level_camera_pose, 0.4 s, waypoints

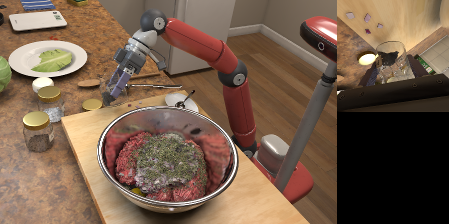R -106 542 785, -45 74 -50, 31 -40 -86, 71. Camera 1555, 6 61 79, 100 -10 0
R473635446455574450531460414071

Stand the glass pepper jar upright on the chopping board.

R474636432461571441569480430060
